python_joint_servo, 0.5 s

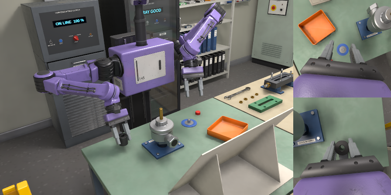R joints 76 98 102 139 47 79 25, 430 -343 48, 47 -1 -88, -3 -100 0, 40. L joints 145 28 55 122 89 52 43, 464 18 161, 46 -26 -85, -50 -87 0, 52. Torso joints 676. Camera 1247 -691 666, -78 45 -44, 53 85 -7
right.servo_j([1.319, 1.708, 1.779, 2.421, 0.821, 1.381, 0.432])
right.gripper.move(0.040)
left.servo_j([2.536, 0.486, 0.958, 2.125, 1.551, 0.914, 0.743])
left.gripper.move(0.052)
torso.move(0.676)

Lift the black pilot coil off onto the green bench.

right.servo_j([1.290, 1.690, 1.723, 2.417, 0.750, 1.338, 0.511])
right.gripper.move(0.029)
